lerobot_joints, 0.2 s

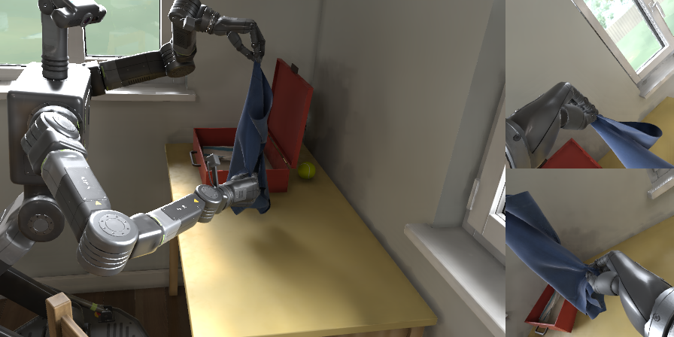R joints 57 64 -71 115 0 -4 153, 505 -120 203, 13 97 -19, 99 -13 0, 0, tips 21 63 116, 21 85 129, 4 43 124, -13 69 122, -27 71 110. L joints 106 8 -53 94 38 -92 50, 537 -57 522, 56 -13 -82, -78 26 -57, 0, tips 15 -42 124, 24 -48 125, 5 -48 126, -13 -47 122, -28 -49 109. Torso joints 246. Base. Camera 225 -1330 818, 22 88 -43, 97 -21 8
{"right_j1.pos": 57.2, "right_j2.pos": 64.3, "right_j3.pos": -71.0, "right_j4.pos": 114.5, "right_j5.pos": 0.0, "right_j6.pos": -3.9, "right_j7.pos": 153.0, "right_grip.pos": 0, "right_thumb_x.pos": 21.0, "right_thumb_y.pos": 62.8, "right_thumb_z.pos": 116.0, "right_index_x.pos": 20.5, "right_index_y.pos": 84.8, "right_index_z.pos": 128.9, "right_middle_x.pos": 4.3, "right_middle_y.pos": 43.2, "right_middle_z.pos": 123.8, "right_ring_x.pos": -12.7, "right_ring_y.pos": 69.1, "right_ring_z.pos": 121.7, "right_little_x.pos": -27.3, "right_little_y.pos": 71.1, "right_little_z.pos": 109.6, "left_j1.pos": 106.0, "left_j2.pos": 8.0, "left_j3.pos": -53.3, "left_j4.pos": 93.9, "left_j5.pos": 37.6, "left_j6.pos": -92.3, "left_j7.pos": 50.0, "left_grip.pos": 0, "left_thumb_x.pos": 14.8, "left_thumb_y.pos": -42.2, "left_thumb_z.pos": 124.3, "left_index_x.pos": 23.6, "left_index_y.pos": -47.6, "left_index_z.pos": 124.8, "left_middle_x.pos": 5.1, "left_middle_y.pos": -47.9, "left_middle_z.pos": 126.3, "left_ring_x.pos": -12.8, "left_ring_y.pos": -46.9, "left_ring_z.pos": 121.6, "left_little_x.pos": -27.9, "left_little_y.pos": -48.9, "left_little_z.pos": 108.8, "t1.pos": 246.2, "forward.pos": 0.0, "left.pos": 0.0, "turn_left.pos": 0.0}

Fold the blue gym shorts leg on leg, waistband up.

{"right_j1.pos": 57.2, "right_j2.pos": 64.3, "right_j3.pos": -71.0, "right_j4.pos": 114.6, "right_j5.pos": 0.0, "right_j6.pos": -3.9, "right_j7.pos": 153.0, "right_grip.pos": 0, "right_thumb_x.pos": 18.1, "right_thumb_y.pos": 65.5, "right_thumb_z.pos": 114.8, "right_index_x.pos": 20.7, "right_index_y.pos": 88.2, "right_index_z.pos": 128.2, "right_middle_x.pos": 4.8, "right_middle_y.pos": 39.8, "right_middle_z.pos": 122.0, "right_ring_x.pos": -12.6, "right_ring_y.pos": 69.2, "right_ring_z.pos": 121.7, "right_little_x.pos": -27.2, "right_little_y.pos": 71.2, "right_little_z.pos": 109.6, "left_j1.pos": 106.0, "left_j2.pos": 7.9, "left_j3.pos": -53.2, "left_j4.pos": 93.8, "left_j5.pos": 37.6, "left_j6.pos": -92.3, "left_j7.pos": 50.0, "left_grip.pos": 0, "left_thumb_x.pos": 17.9, "left_thumb_y.pos": -67.5, "left_thumb_z.pos": 112.7, "left_index_x.pos": 18.7, "left_index_y.pos": -33.2, "left_index_z.pos": 118.3, "left_middle_x.pos": 4.6, "left_middle_y.pos": -40.3, "left_middle_z.pos": 122.0, "left_ring_x.pos": -12.8, "left_ring_y.pos": -47.6, "left_ring_z.pos": 121.5, "left_little_x.pos": -27.8, "left_little_y.pos": -48.9, "left_little_z.pos": 108.8, "t1.pos": 246.3, "forward.pos": 0.0, "left.pos": 0.0, "turn_left.pos": 0.0}
